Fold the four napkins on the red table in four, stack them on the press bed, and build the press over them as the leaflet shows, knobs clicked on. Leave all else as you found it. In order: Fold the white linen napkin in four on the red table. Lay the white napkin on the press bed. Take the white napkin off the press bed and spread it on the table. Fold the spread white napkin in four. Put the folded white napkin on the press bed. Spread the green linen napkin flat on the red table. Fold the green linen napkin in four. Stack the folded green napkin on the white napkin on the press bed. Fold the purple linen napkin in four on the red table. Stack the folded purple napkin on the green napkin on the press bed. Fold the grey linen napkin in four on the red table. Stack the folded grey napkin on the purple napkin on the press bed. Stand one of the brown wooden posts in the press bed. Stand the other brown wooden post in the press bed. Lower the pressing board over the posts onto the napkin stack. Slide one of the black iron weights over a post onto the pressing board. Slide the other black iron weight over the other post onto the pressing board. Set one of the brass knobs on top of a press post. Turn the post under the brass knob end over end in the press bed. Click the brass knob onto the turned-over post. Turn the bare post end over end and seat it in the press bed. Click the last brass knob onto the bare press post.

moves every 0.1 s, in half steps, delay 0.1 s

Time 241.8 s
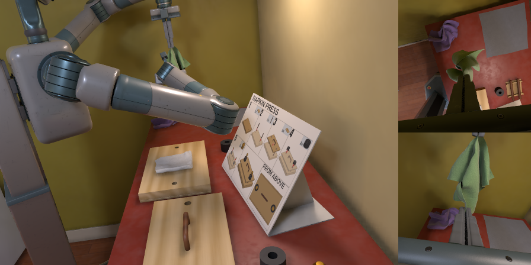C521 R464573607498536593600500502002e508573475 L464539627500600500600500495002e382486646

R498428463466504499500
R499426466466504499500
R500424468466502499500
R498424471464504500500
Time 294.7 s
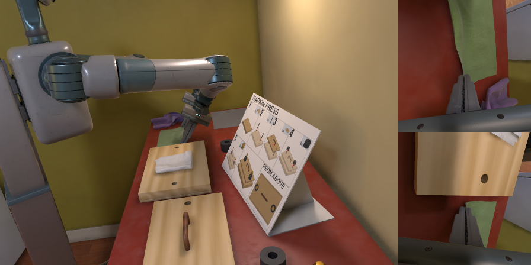C521 R464641575446584498416446497002e507550499 L462641633446584498416446497002e417554633

hold
L499498496
R499498498500500500512 L499498496500500500512
R500498500 L501498497
R502496499501500502500 L503496497
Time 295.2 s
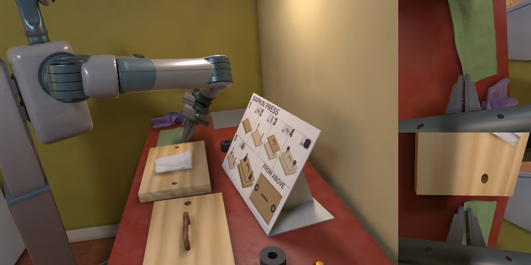C521 R464641575446584498416446497014e507550499 L462641633446584498416446497014e418555632

L501496497501500502500
hold
R499498498
hold
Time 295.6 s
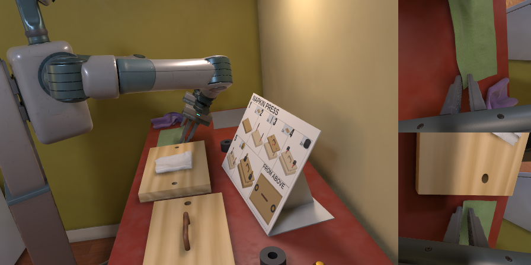C521 R464641576445584498416445497014e507551499 L462641633445584498416445497014e419555631

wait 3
R497498499 L497498499
hold
hold
R508498499499500496500 L506498500501500496500
R519498500500500494500 L519498500499500492500
R532498500500500487500 L530498500500500487500
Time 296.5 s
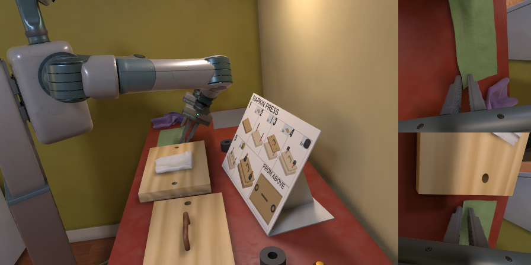C521 R465641576446584498416446497014e507550499 L463641633447585498415447497014e419555631

R535500498501500485503 L534498501501500485503
R529498498500500483500 L528496501500500483500
R517494500500500483507 L517492500500500481504
R509486501502500480500 L508484499500500481500e476478527
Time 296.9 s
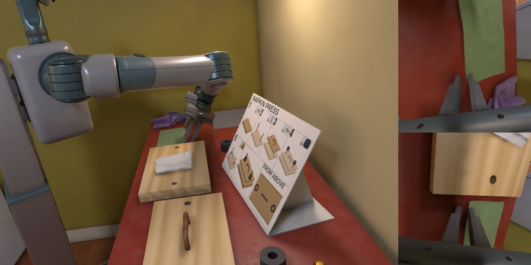C521 R471641576454589498411454497021e508546499 L468641633454589498411454497021e418553633

R504478499501500478504 L504476499502500480504
R501468497501500478500 L501468497502500480500
R499460498499500479503 L499462496501500478504
R499456498500500481500 L497456497500500481500
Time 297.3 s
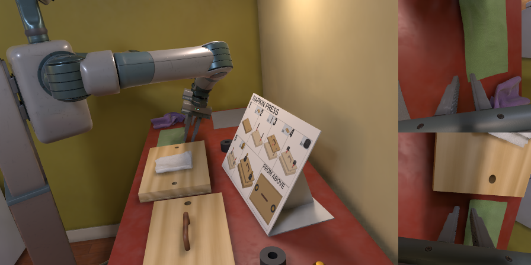C521 R471637576465594499406465497028e508538501 L469637633465594499406465496029e411548639

R496456499500500483500 L496454499500500483500
R495462498502500487500 L495460498500500487500
R495468498501500489500 L495468498501500489500
R497480497 L497478497
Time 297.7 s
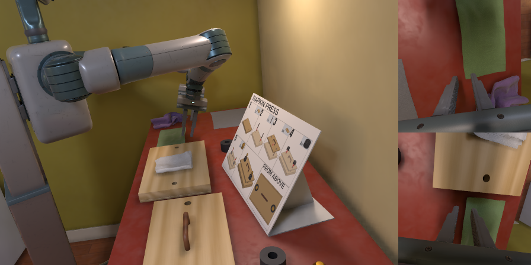C521 R471630576473596499404473497028e507530502 L469630633473596499404473497029e405544645

R499488496499500498503
hold
hold
hold
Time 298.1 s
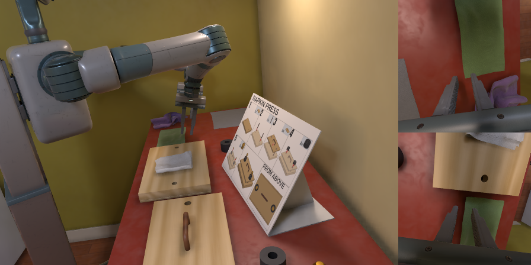C521 R471629576474597499403474497031e507528502 L468629633474597499403474496029e403543646

R497498499
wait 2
R499496498503494497500 L490496497499492498503
R499492496505484496504 L480492496501484496506
R501486496509474495500e499488503 L467486497501472491500
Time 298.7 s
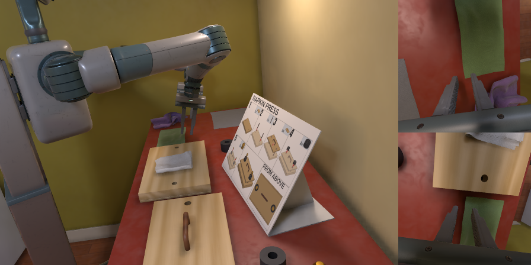C521 R471629576475597499403475495033e507528502 L468629633475597499403475495035e402543647

R501482497513466494500e500488500 L458482495502464489500
R501482497514460493500 L456482494502458487500
R499484496514458493505 L456484494502456487505
R499484498514458493500 L458484493502456487500
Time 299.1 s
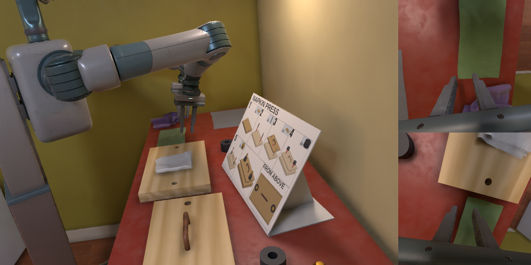C521 R471627576478598501406479475040e508525501 L462627633482598496405481475040e391541653

R499486498514458493503 L458484495502456487503e434492529
R500486500514458491500 L460486495502456487500e433492527
R499488498514458491503 L460486495502456487503e434492525
R497488499514458491500 L462488494502458487500e439498521
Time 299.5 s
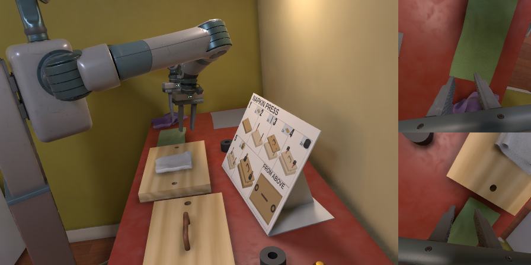C521 R471625576482598504414486451046e508524499 L455625632491599494413489451046e379540658

R500490500514458493503 L465488495502458489503e439498519
R498492501514458493500 L466490495502456487500e442500516
R497494499514458493500 L467494497502456489500e443502513
R496496499513458495500 L469496496502456489500e449502511
